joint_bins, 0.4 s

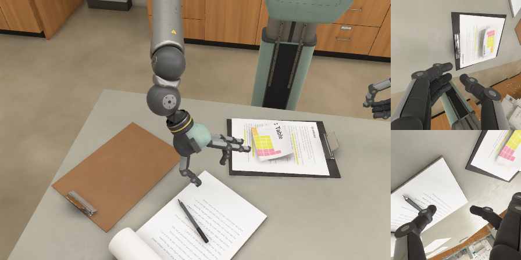R joints 102 34 -123 60 -41 43 12, 719 -227 97, 14 52 -84, -55 75 38, 64, tips 0 -49 145, 23 103 129, 0 33 135, -23 103 129. L joints 122 60 -122 119 -54 28 -118, 466 192 158, -2 -48 -88, -3 -88 48, 15, tips 0 17 145, 23 -15 147, 0 -15 147, -23 -15 147. Torso joints 781. Camera 1222 -184 781, -68 -12 -73, -17 99 0

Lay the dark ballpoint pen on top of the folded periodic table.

111 94 107 58 152 138 97 74 128 137 117 128 128 128 128 120 128 128 128 128 128 128 128 128 128 128 128 29 128 128 128 128 128 128 128 128 128 128 128 128 128
